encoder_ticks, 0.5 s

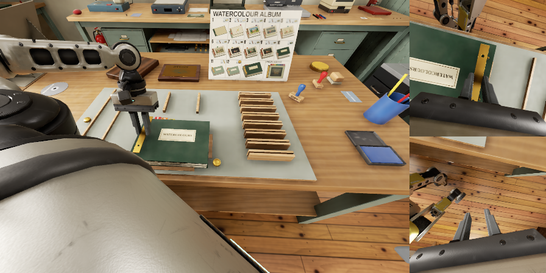R joints 68 61 -59 135 -89 106 12, 310 -219 144, 0 0 -100, 86 -51 0, 30. L joints 72 103 -85 124 102 -89 56, 217 389 80, -27 -19 -94, -58 82 0, 19. Torso joints 430. Base. Head 38 52. Camera 99 46 436, 49 38 -79, 62 -79 0
2822,2744,1379,3584,1033,3250,2183,30,2872,3216,1078,3464,3213,1040,2682,19,430,0,0,2048,2481,2639

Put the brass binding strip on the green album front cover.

2822,2744,1379,3584,1033,3250,2183,30,2867,3234,1074,3451,3220,1038,2654,0,430,0,0,2048,2481,2639
